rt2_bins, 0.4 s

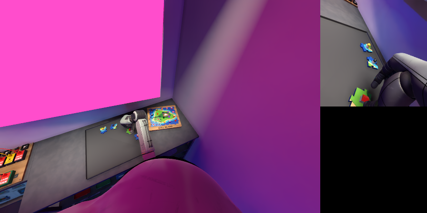R 513 336 65, 5 3 -100, 23 97 4, 19, tips 19 29 149, 20 83 151, 8 52 90, -13 48 80. Base. Head 9 50. Camera 107 12 868, 64 10 -76, 15 -99 0

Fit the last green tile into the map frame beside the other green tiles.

0 128 128 127 130 134 145 214 128 128 128 128 128 128 128 128 128 128 128 128 128 128 128 128 128
